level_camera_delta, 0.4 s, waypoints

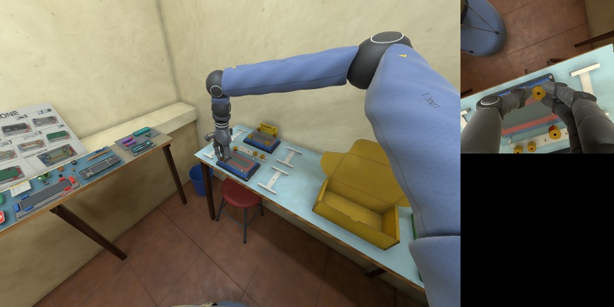R -37 515 580, 0 100 -1, -47 0 88, 15, tips 0 -20 177, 15 17 177, -15 18 178. Base. Camera 580, 0 64 76, 100 0 0

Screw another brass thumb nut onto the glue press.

R500495501500505500507t500495500i500505500m500504500 B500500500
